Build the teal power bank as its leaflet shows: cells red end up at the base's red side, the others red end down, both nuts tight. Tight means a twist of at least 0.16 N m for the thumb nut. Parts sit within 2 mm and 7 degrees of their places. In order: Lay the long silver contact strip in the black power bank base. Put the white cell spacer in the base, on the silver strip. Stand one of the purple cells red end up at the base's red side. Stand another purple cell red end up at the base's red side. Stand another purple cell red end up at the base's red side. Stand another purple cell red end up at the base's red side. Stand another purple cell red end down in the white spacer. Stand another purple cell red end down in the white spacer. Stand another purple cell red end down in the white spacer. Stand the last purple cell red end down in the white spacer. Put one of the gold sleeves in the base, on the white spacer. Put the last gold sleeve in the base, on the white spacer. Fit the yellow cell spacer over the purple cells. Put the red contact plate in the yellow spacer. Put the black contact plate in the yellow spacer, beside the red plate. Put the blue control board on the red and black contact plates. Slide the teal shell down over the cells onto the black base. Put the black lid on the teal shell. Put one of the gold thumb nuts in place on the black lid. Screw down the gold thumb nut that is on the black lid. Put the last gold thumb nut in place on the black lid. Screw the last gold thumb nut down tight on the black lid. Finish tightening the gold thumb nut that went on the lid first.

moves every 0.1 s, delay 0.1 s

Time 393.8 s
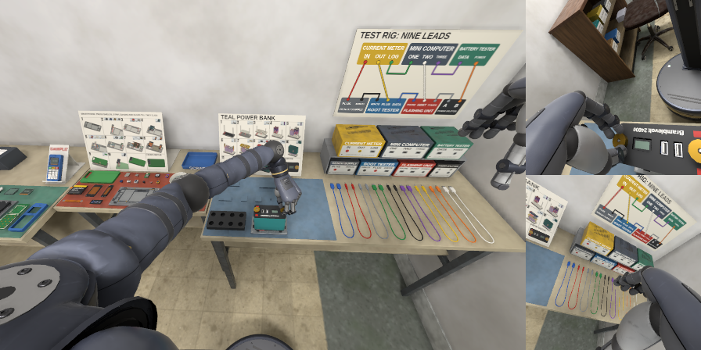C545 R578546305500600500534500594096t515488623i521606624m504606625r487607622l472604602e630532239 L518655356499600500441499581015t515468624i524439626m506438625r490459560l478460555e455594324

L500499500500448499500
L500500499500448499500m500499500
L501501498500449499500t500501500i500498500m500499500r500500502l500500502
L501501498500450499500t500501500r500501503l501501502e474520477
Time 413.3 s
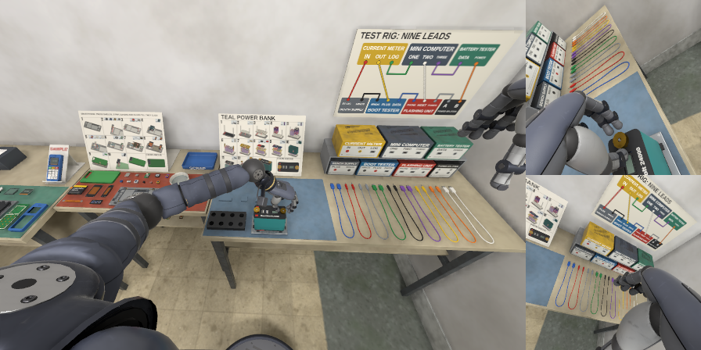C545 R578546305500600500534500594096t515488623i521606624m504606625r487607622l472604602e630532239 L518655356500600500401500488026t515474624i524432626m506433625r490460565l479461560e426602316

L500500499500482500500
L500500500500482500500
L500500500500483500500
L500501500500490500500
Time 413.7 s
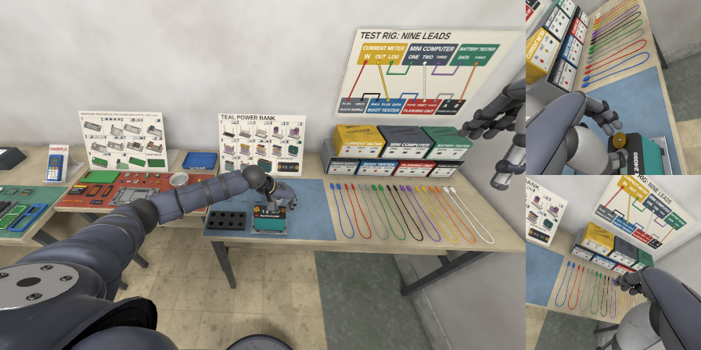C545 R578546305500600500534500594096t515488623i521606624m504606625r487607622l472604602e630532239 L518655356500600500409500459026t515474624i524432626m506433625r490460565l479461560e424605313

L500503499
L500503500
hold
hold
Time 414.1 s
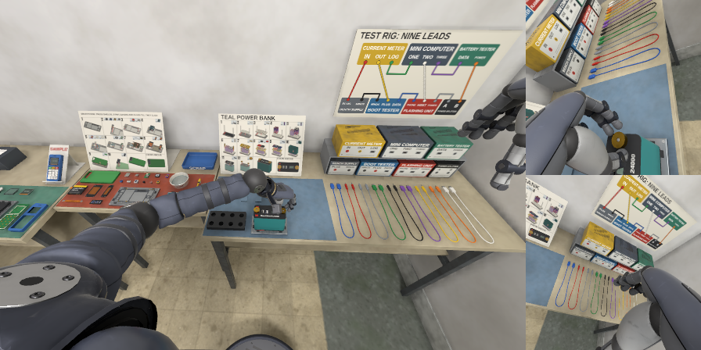C545 R578546305500600500534500594096t515488623i521606624m504606625r487607622l472604602e630532239 L518656356500600500411500454026t515474624i524432626m506433625r490460565l479461560e424606312

Lt500497500i500506500m500505500
Lt500496500i500507500
Lt500496500i500507499m500506499
Lt500496500i499507499m500506499
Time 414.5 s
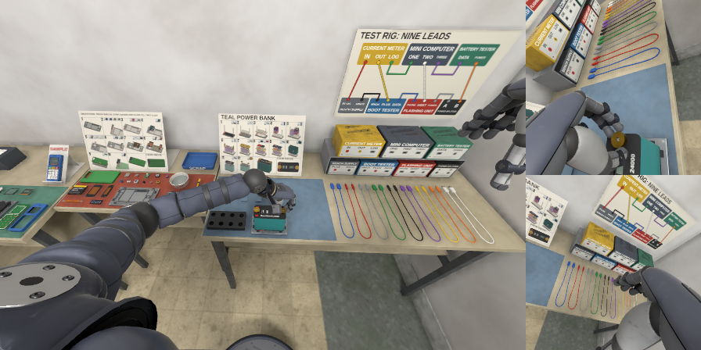C545 R578546305500600500534500594096t515488623i521606624m504606625r487607622l472604602e630532239 L518656356500600500411500454019t515471624i524437626m506437626r490460565l479461560e424606312

L500500500501501500500t500501500i499502500m500505500
L499500500501507498500t501494498i499504499m500502499
L498500500501514497500t502479493i498510496m499507496r500500498l500500498
L498501500501517496500t504467486i497516493m499513492r500500497l501500497
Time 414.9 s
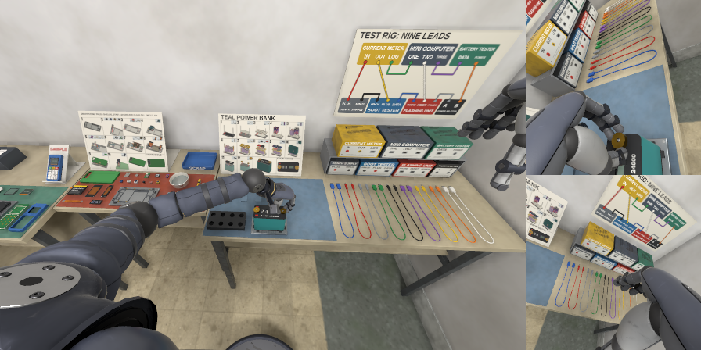C545 R578546305500600500534500594096t515488623i521606624m504606625r487607622l472604602e630532239 L518656356502600501408502460016t515471624i524439626m506440625r490460565l479461560e423605312

L498500500501517495500t503471489m499512494e496492505
L499500500501517495500t502477491i498515494m500509495r500500497l501499497
L499501501501518496500t501478492i498516494m500509496r500500497
L500501500501518497500t499476491i498518494m500509496l500500498
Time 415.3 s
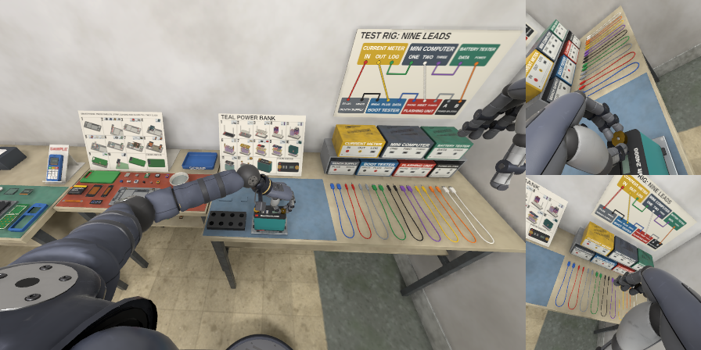C545 R578546305500600500534500594096t515488623i521606624m504606625r487607622l472604602e630532238 L518656356508600501402508485013t518467623i524437626m506442624r491460562l479460556e422602314

L500501500500518499500t498474489i497521492m499511495r500500497l500500498
L500501500500518500500t497471487i496523491m499512494l500500498
L501501501500518500500t497470486i495523490m500513493r499499497l500499498
L501501501500518500500t496470486l500499498
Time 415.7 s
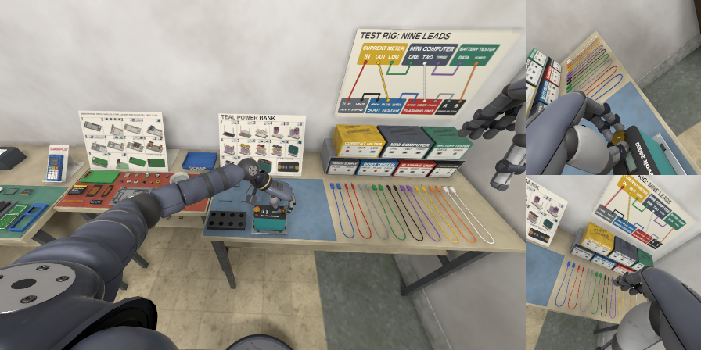C545 R578546305500600500534500594096t515488623i521606624m504606625r487607622l472604602e630532239 L518656357510600499401510514011t521466623i524437626m505443624r490460558l479460553e427601317

L500500501500518500500
L500500500500518500500
L500500500500518499500t491470486i497524490m500510495r500498499l500499499
L500500499500518500500
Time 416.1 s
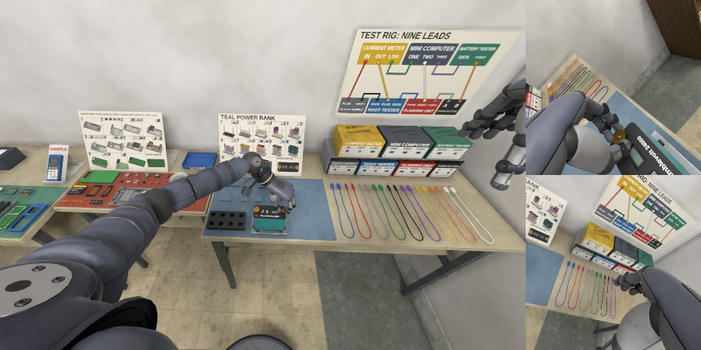C545 R578546305500600500534500594096t515488623i521606624m504606625r487607622l472604602e630532238 L518657357510599497407510536010t524465623i523437626m506445623r490459557l478459552e433601319

L500500499500517500500t487471486m500508495
L500500499500511500500
Lt485471486
Lt484471486m500507496
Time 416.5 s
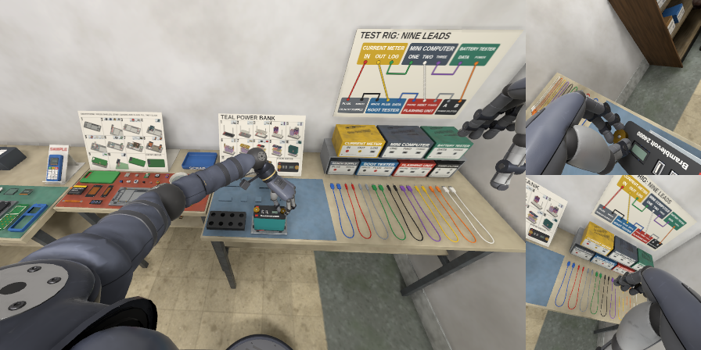C545 R578546305500600500534500594096t515488623i521606624m504606625r487607622l472604602e629532238 L518657357509599495416511553008t525465623i525437626m506446623r490457556l478458551e440599321

hold
L500499499500501501500t490477490i496518493m500506497
L501499499503501505500t495492498i499506498m500502499
L501498498506501509500t500501500i500499500m500499500
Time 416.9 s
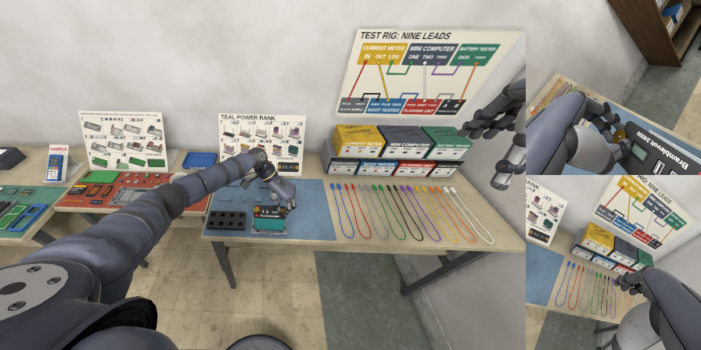C545 R578546305500600500534500594096t515488623i521606624m504606625r487607622l472604602e630532238 L518656357508600495416509553009t525465623i525437626m505445623r490457556l478458551e440599321

L501498498t500502500i500498500m500498500
L500499499502500503500t500503500i500497500m500496500
Lt499503500i500496500m500495500
L500499500500500500500t495506500i499496499m501490501r500502503l500500502
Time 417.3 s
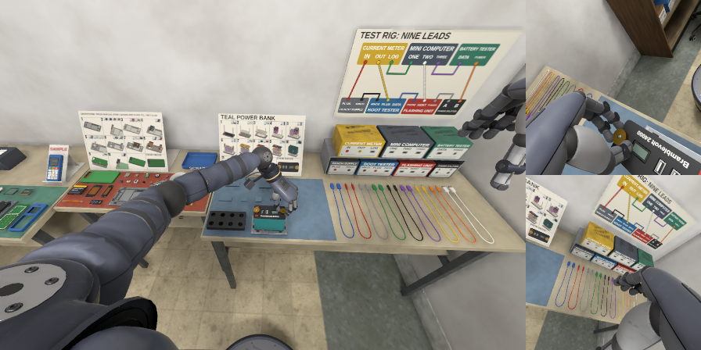C545 R578546305500600500534500594096t515488623i521606624m504606625r487607622l472604602e630532238 L518656357500600501415499553016t525468623i526433626m505442623r490457556l478458551e440597322

Lt493505501i499498499m501488502r500502506l501502505
Lt492503501i499501499m502489502r500502506l500501503
Lt494501501m501496501r500500503l501502505
Li499501500m500501500r500500502
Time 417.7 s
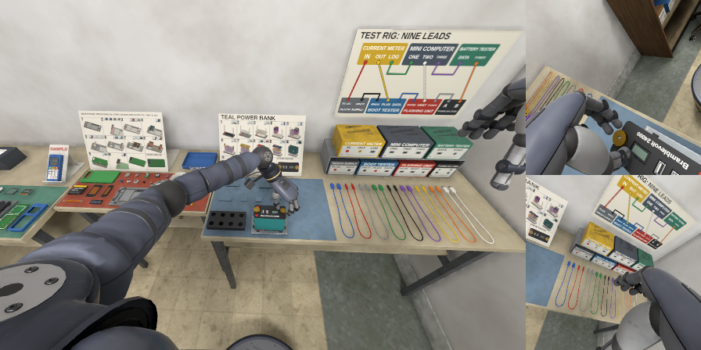C545 R578546305500600500534500594096t515488623i521606624m504606625r487607622l472604602e630532239 L518656357500600500416500553027t518473624i525432625m507430625r490460562l478460555e441597322

L499498499i499501500r500500502
L499497498t499500500r500500502l500500502
L500498499r500500502
Lr500500502l500500501
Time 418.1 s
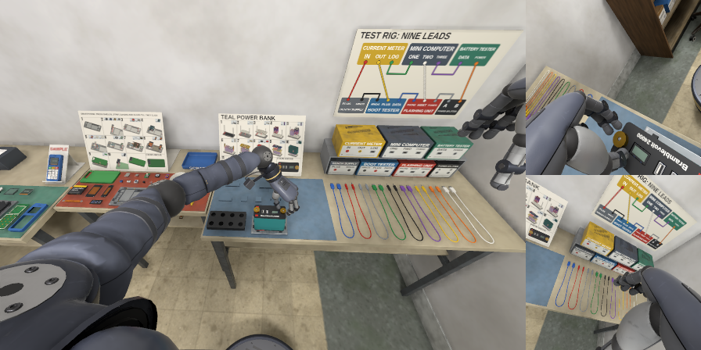C545 R578546305500600500534500594096t515488623i521606624m504606625r487607622l472604602e630532239 L518655356500600501415500553026t515473624i524433625m506432625r490460565l478461559e440597322

hold
Lr500500501
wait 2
L500491499e497494503
L499482499t500504500i500497500m500497500
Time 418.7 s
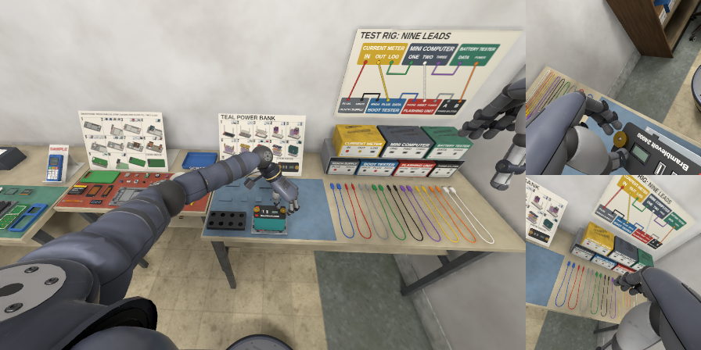C545 R578546305500600500534500594096t515488623i521606624m504606625r487607622l472604602e630532238 L518655356500600500415500553026t515473624i523433625m506432625r490460566l478461559e440597322

L494476500500496499500
L489476500499491499500t500503500
L485481501499486499500
L483488501500484498500
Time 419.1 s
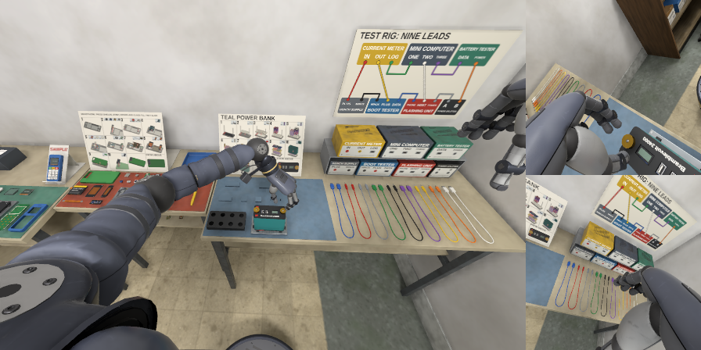C545 R578546305500600500534500594096t515488623i521606624m504606625r487607622l472604602e630532239 L515645356501600500411501546032t515477624i524430625m506429625r490460566l478461559e434594323

L482493501500482498500
L483495500500482498500
L485497500499482497500
L486497500499482497500
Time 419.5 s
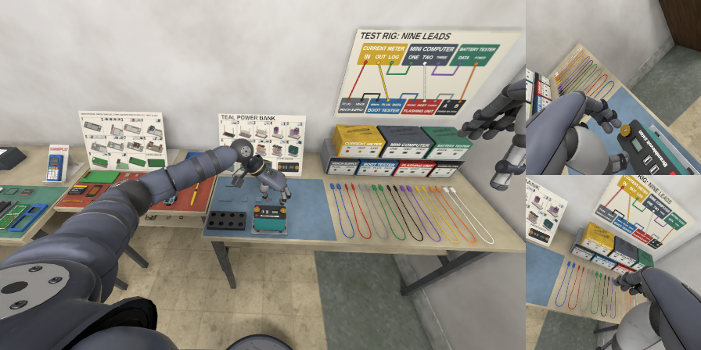C545 R578546305500600500534500594096t515488623i521606624m504606625r487607622l472604602e630532238 L508642357504600501402504521032t515477624i524430625m506429625r490460566l478461559e421594319

L485498500500482498500
L484499501500482498500e475495489
L484501501500482498500e476494489
L484504500500482498500
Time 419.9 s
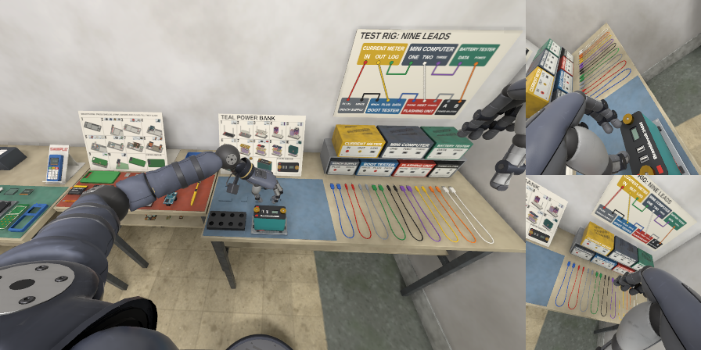C545 R578546305500600500534500594096t515488623i521606624m504606625r487607622l472604602e630532238 L502642357507600502400507494032t515477624i524430625m506429625r490460566l478461559e410593314

L483507500500482498500
L483512501500483498500
L486522501500487498500
L490529500500491499500
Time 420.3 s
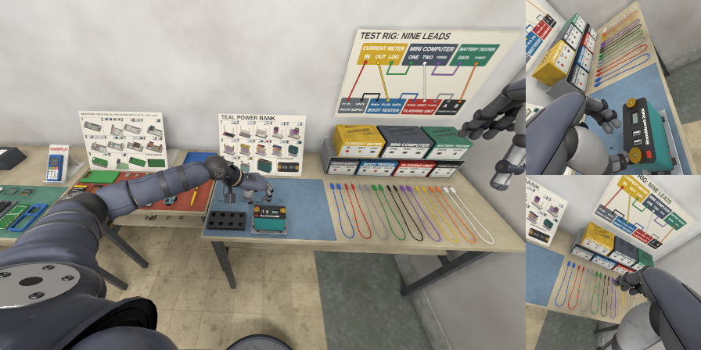C545 R578546305500600500534500594096t515488623i521606624m504606625r487607622l472604602e630532239 L495646357509599504405510469032t515477624i524430625m506429625r490460566l478461559e401592309

L494527500500495500500
L498518500
L500509500500500500500
hold
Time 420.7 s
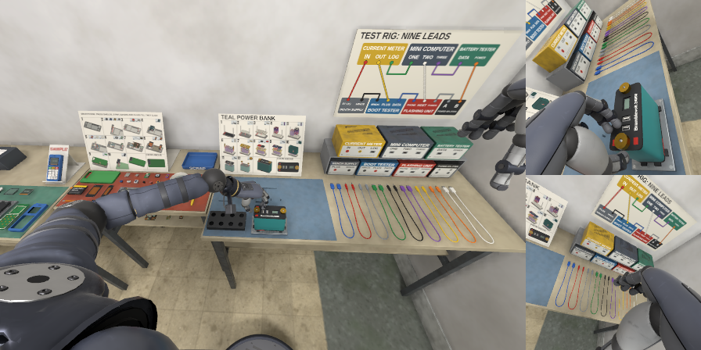C545 R578546305500600500534500594096t515488623i521606624m504606625r487607622l472604602e630532238 L493655357510599504408511463032t515477624i524430625m506429625r490460566l478461559e400595305

hold
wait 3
L500499501
hold
hold
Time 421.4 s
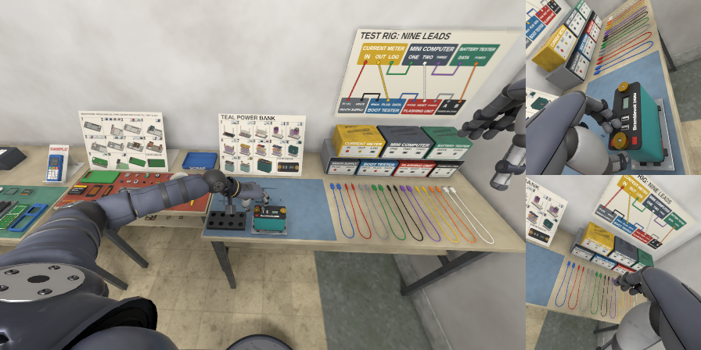C545 R578546305500600500534500594096t515488623i521606624m504606625r487607622l472604602e630532238 L493656358510599504407511464032t515477624i524430625m506429625r490460566l478461559e400596305

hold
L500502499t500496500i500501500m500501500
L500504499t501487497i500506499m500506498r500500498l500500498
Lt500495500i500504500m500505500r500500501l501500500
Lt500497500i500504500r500500501
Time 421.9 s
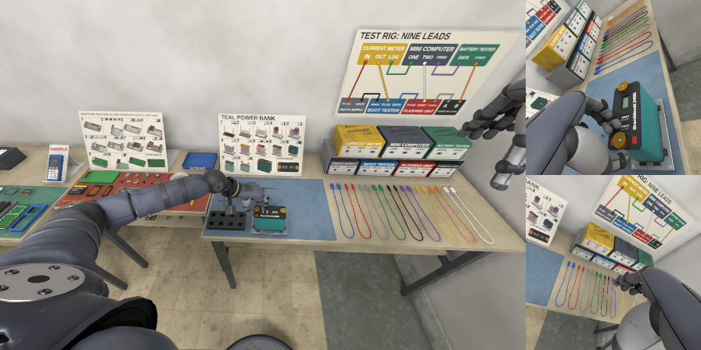C545 R578546305500600500534500594096t515488623i521606624m504606625r487607622l472604602e630532239 L493656357510599504408511463027t515473624i524431625m506431625r490460565l478461559e400596305

Lt500505501i500503501m500503501l500500501
Li500504500m500504500
Li500504500m500504500
Li500505500m500504500
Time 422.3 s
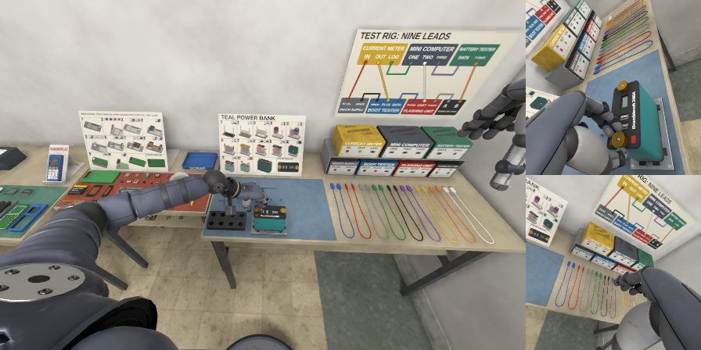C545 R578546305500600500534500594096t515488623i521606624m504606625r487607622l472604602e630532239 L493657357510599504407511464022t515473624i524437625m506436625r490460566l479461559e401596305

Li501500500m500504500
Li500499500m500504500
Lm500504500
Lm500502500
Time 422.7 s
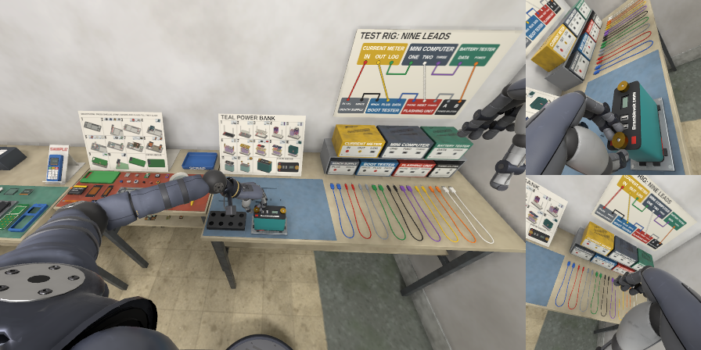C545 R578546305500600500534500594096t515488623i521606624m504606625r487607622l472604602e630532238 L493657357510599504408511464021t515475624i524437626m506442626r490460566l478461559e401596305

Lt501486497i499508498m500505497r500500498l501500499
Lt502473491i498514495m499511494r500500497l501500497
Lt504464485i497519493m499516491
L500500499500501500500t503470488i497516494m499514493r500500497
L500500500500507500500t503478492i498514495m499511495r500500497l501500498
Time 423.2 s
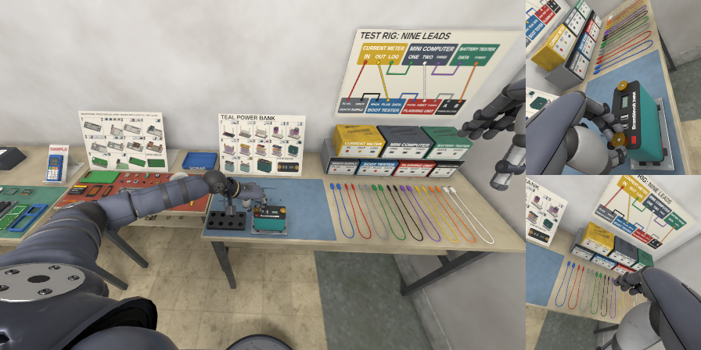C545 R578546305500600500534500594096t515488623i521606624m504606625r487607622l472604602e630532238 L493657357510599504407510463013t515469623i524439625m507443624r490460564l479461557e400596305

L500500500500514500500t502477492l501500498
L500500500500517500500t502477491i497515494m498512494r500500497l500500498
L499500500500518500500t501474490i497516494r500500497l500500498
L499500500500518500500t501471488i496518493m499512494l500500498
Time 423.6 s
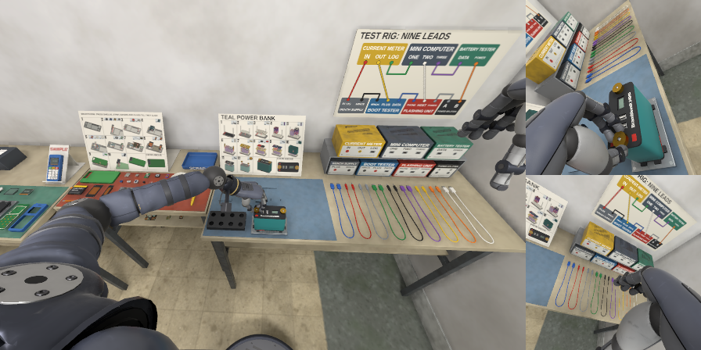C545 R578546305500600500534500594096t515488623i521606624m504606625r487607622l472604602e630532238 L493657358510599502402510482012t517469624i524439625m506445624r490460560l479461554e403596308

L499500500500518500500t501468485i497521491m500513493r500499497l500499498
L500500501500518500500t500468485l500499498
L500500501500518500500
L500499500500518500500t495469486r499499499l500499499
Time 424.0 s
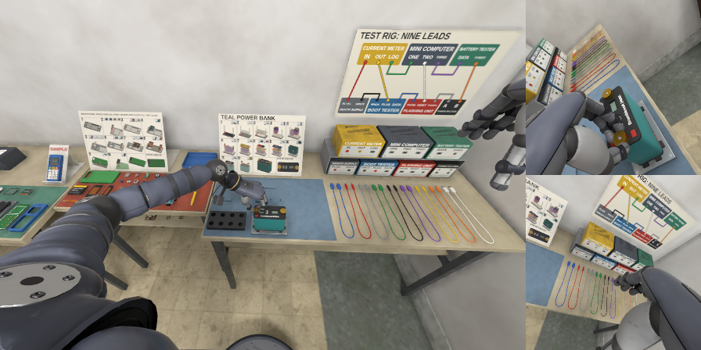C545 R578546305500600500534500594096t515488623i521606624m504606625r487607622l472604602e630532238 L493657358510599500401510505011t522468623i526439626m508446624r491459557l479460552e407597310

L500499500500518500500
L499499500500518500500
L499499500500518500500t493469485r500498499
L499499500500518500500
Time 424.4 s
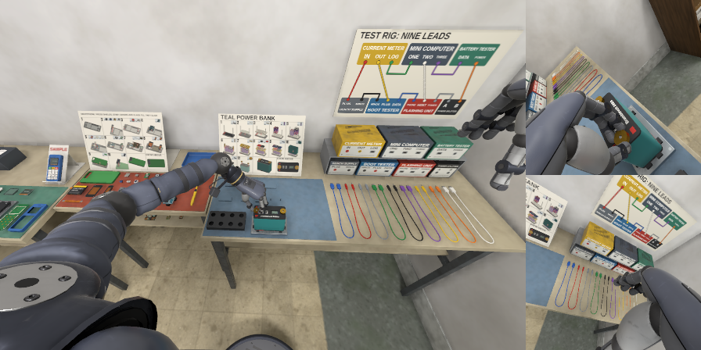C545 R578546305500600500534500594096t515488623i521606624m504606625r487607622l472604602e629532238 L493657358510599497406511534011t523468623i527439626m508446624r490459557l478459551e415597315

L499499501500518500500t492469485m497511494l500499500
L499499501500518500500e519494512
L500499500500517501500
L500499500500511501500t491471487
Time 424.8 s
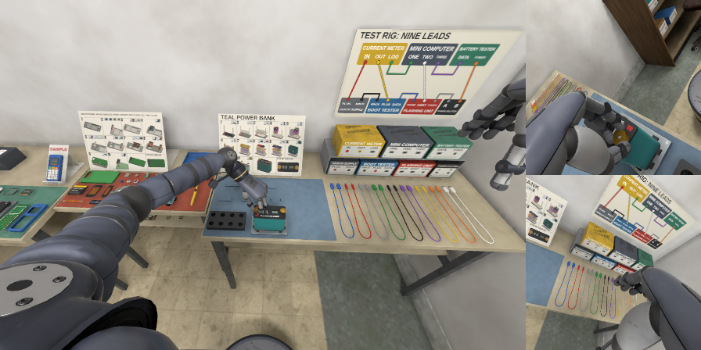C545 R578546305500600500534500594096t515488623i521606624m504606625r487607622l472604602e630532238 L493657358510599494417511554009t522467623i527438626m506446624r490457556l478458551e421596318

hold
hold
Lt490471486i494522490
Lt497479492i495517494m500508496
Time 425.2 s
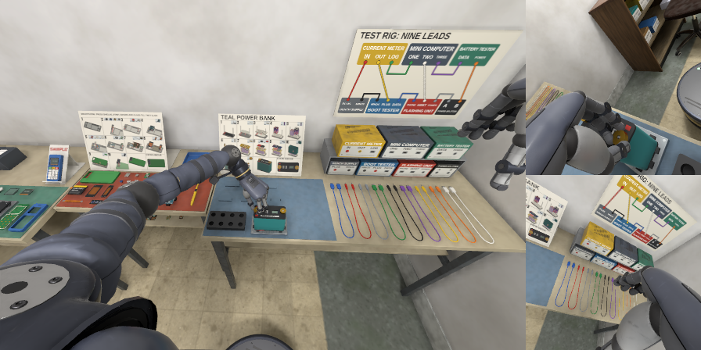C545 R578546305500600500534500594096t515488623i521606624m504606625r487607622l472604602e630532238 L493657358508599493422510561009t522466623i527438626m505447624r490457556l478458551e425596320

Lt497492498i498506499m500503499
L499498500t500501500i499499500m500499500
Lt500502500i500498500m500498500
Lt499503499i500497499m500497499
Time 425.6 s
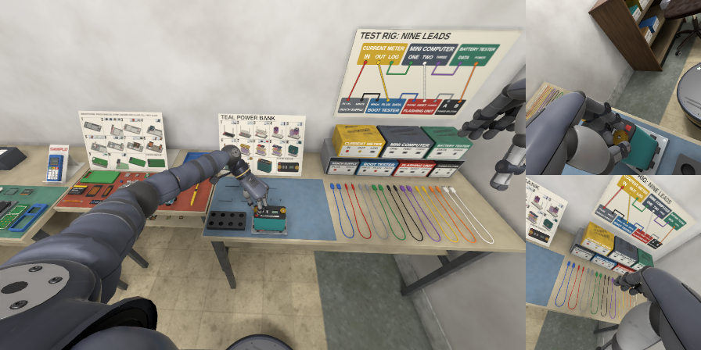C545 R578546305500600500534500594096t515488623i521606624m504606625r487607622l472604602e630532238 L493657358508599494422510561011t523467623i527437626m505446624r490457556l478458551e425596320

Lt499503500i500497500m500497500
Li500498500m500497500
L500500499t500500501i500499500
Lt499502500i499498499m500492500r500501502l500501501
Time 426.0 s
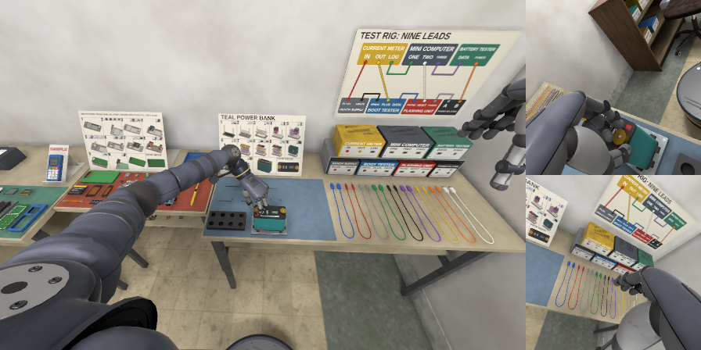C545 R578546305500600500534500594096t515488623i521606624m504606625r487607622l472604602e630532238 L493656358508599494422510562019t522471623i527433626m505442624r490457556l478458551e425595320

Lt496502501i498499500m501489501r500502504l501502503
Lt494503501m501488501r500503505l501502506
Li498501500m501496501r500501506l500501503
Lt497501501r500501504
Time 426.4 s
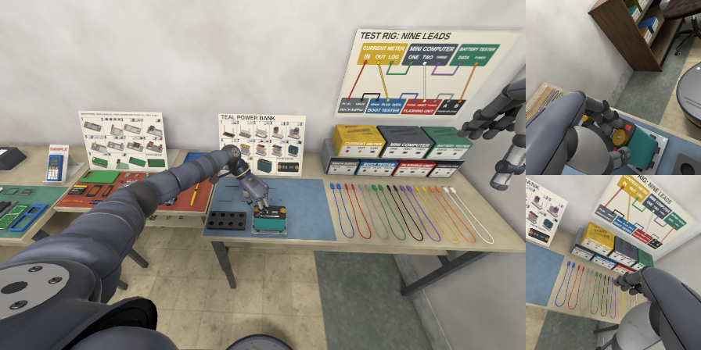C545 R578546305500600500534500594096t515488623i521606624m504606625r487607622l472604602e630532238 L493656358508599494422510562027t518473624i525432626m506431625r490460560l479460555e425595320

L500498499t498500500m500502500r500500504l500500502
L500496499r500500502
L500497499m500501500r500500502
Ll500500502
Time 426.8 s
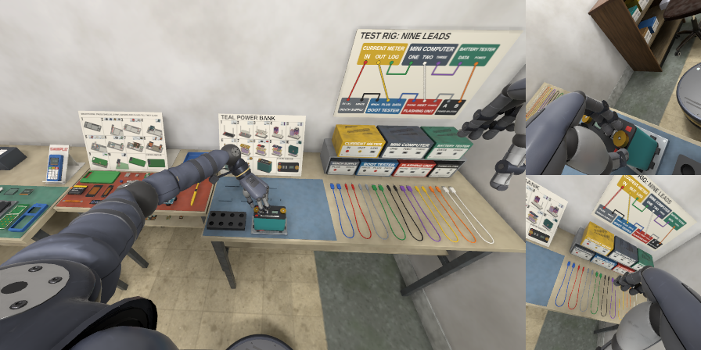C545 R578546305500600500534500594096t515488623i521606624m504606625r487607622l472604602e630532238 L493656358508599494422510562026t515474624i524433625m506432625r490460565l478460557e424595320

Lr500500501
hold
L500500500500499500500l501501501
L500500500500493500500
L499500500500486500500
L498500499500483500500
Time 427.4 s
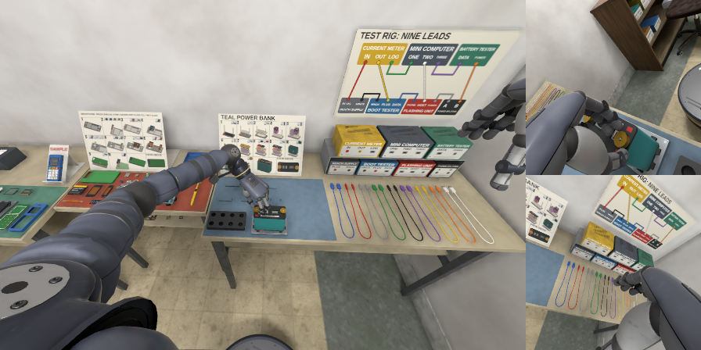C545 R578546305500600500534500594096t515488623i521606624m504606625r487607622l472604602e630532238 L493655358508599494420510558026t515474624i524433625m506433625r490460566l479461560e423595319

L499500499500483499500
L500500499500483499500
L500500499500482500500
L500500499500482500500
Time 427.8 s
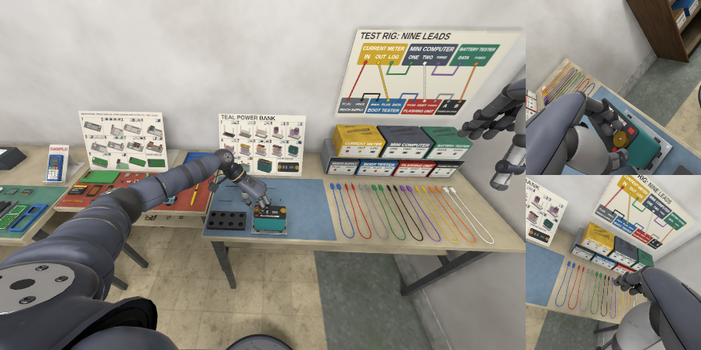C545 R578546305500600500534500594096t515488623i521606624m504606625r487607622l472604602e630532239 L493656358510599496406511533026t515474624i524433625m506433625r490460566l479461560e413597314

L500500499501482500500
L499500500501482500500e483496493
L499500499500483500500
L500500499500483500500
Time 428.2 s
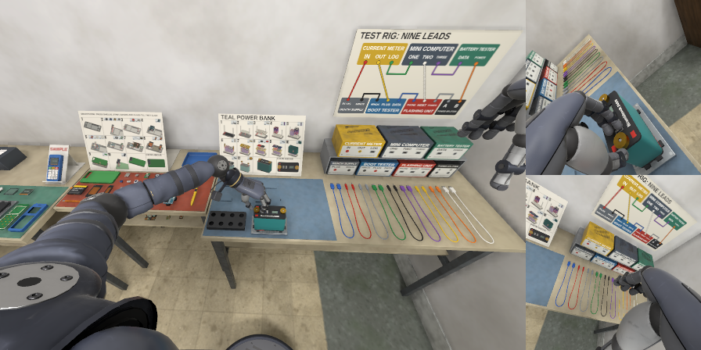C545 R578546305500600500534500594096t515488623i521606624m504606625r487607622l472604602e630532239 L493656358510599499401510511026t515474624i524433625m506433625r490460566l479461560e408596311

L500500499500483500500
L500500499500482499500
L500500500500482499500
L500500499500482500500
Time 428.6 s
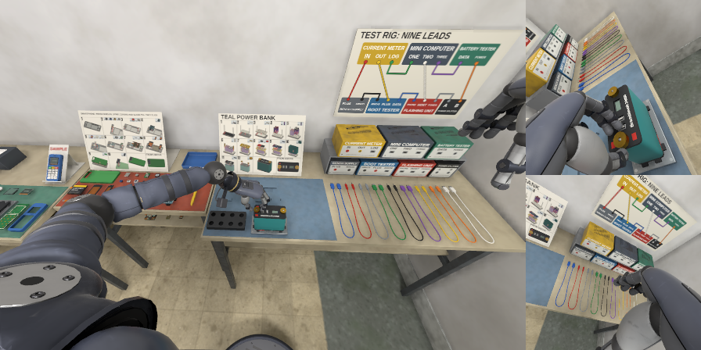C545 R578546305500600500534500594096t515488623i521606624m504606625r487607622l472604602e630532238 L493655357510599502402510485026t515474624i524433625m506433625r490460566l479461560e403594308

L500500499500484500500
L500501499500490500500
L500503500
hold
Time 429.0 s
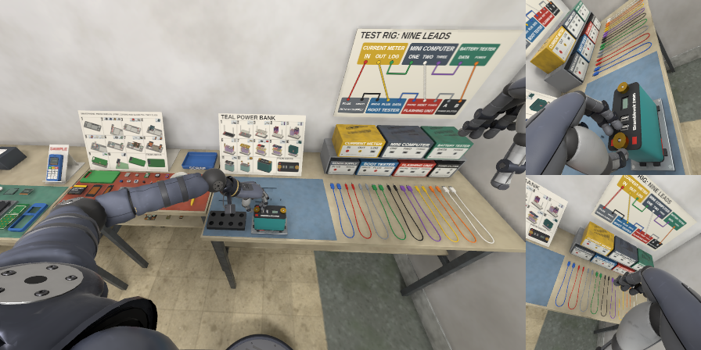C545 R578546305500600500534500594096t515488623i521606624m504606625r487607622l472604602e630532239 L493656357510599504407511464026t515474624i524433625m506433625r490460566l479461560e400594306

L500501500
hold
Lt500496500i500505500m500504500
hold
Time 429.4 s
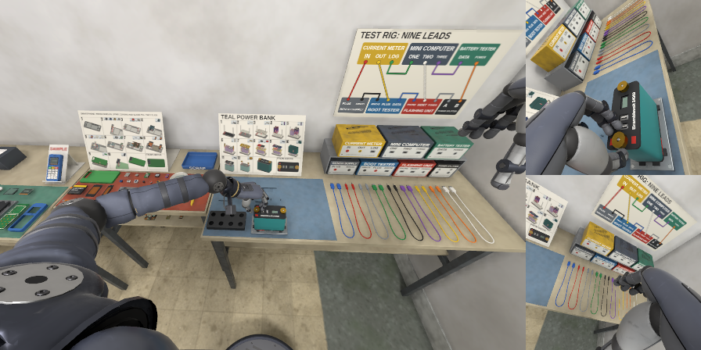C545 R578546305500600500534500594096t515488623i521606624m504606625r487607622l472604602e630532239 L493656357510599504407510464026t515474624i524433625m506433625r490460566l479461560e400595306

Lt500496500i500505500m500504500
Lt500501500i500505500m500505500
Li500501500
Lm500505500
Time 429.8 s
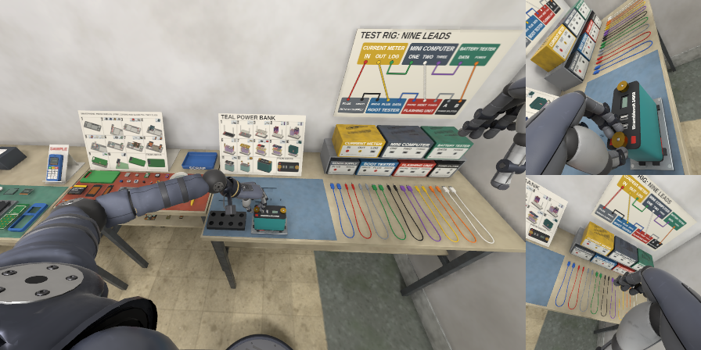C545 R578546305500600500534500594096t515488623i521606624m504606625r487607622l472604602e630532239 L493656357510599504407510464019t515472624i524438626m506439625r490460566l479461560e400595306

L500501500500504500500m500505500
L499501500500511500500t500498500i499502500m500501500
L499500500500516500500t501487497i499507498m500504497r500500499l500500499
L499500500500517500500t501481495i498510497m500507496r500500497l501500497
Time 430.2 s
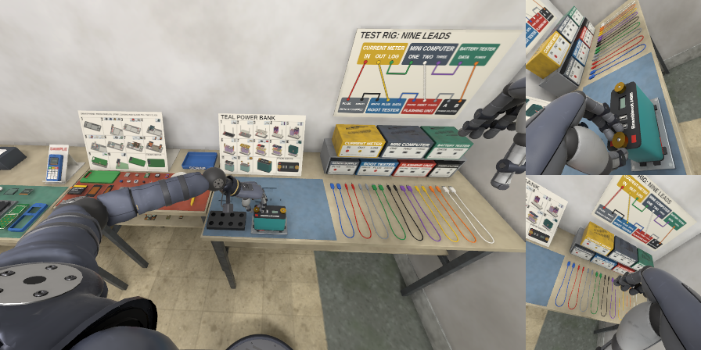C545 R578546305500600500534500594096t515488623i521606624m504606625r487607622l472604602e630532239 L493656357510599503404511474018t515472624i524438626m506441626r490460566l479461560e401594307

L500500501500517500500t501481494i498511496m500508496
L500500500500518500500t501480493i498513495m499509496r500500497
L500499500500518500500t502477491i498515494m499510495r500500497l500500497
L500499500500518500500i497516494
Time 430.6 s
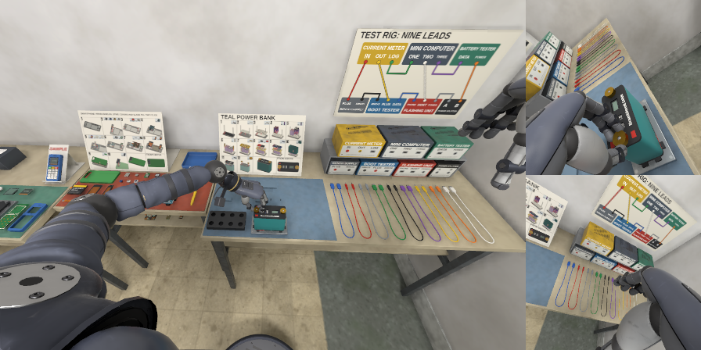C545 R578546305500600500534500594096t515488623i521606624m504606625r487607622l472604602e630532238 L493656358511599500401511502011t516467623i524438626m505446623r490460562l479461556e406595310

L500500500500518500500t502475490i496519493r500500497e514499510
L501500500500518500500t501472487i496522491m500502499r500500497l500499498
L501499500500518500500t501469485i497525490m500501500l501499498
L501499500500518500500t500469485i497525489r500499497l500499498
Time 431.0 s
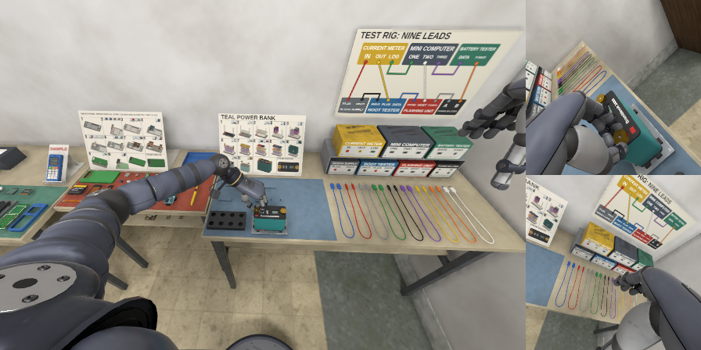C545 R578546305500600500534500594096t515488623i521606624m504606625r487607622l472604602e630532238 L493656358511599498404511525008t519466623i523436626m505451620r490460559l479460554e411595313

L501500500500518500500t499470486i495526489m500500501l500499498
L501499500500518501500
L501499500500518501500i497527488m501498501r499499499l500499499
L501499500500518500500
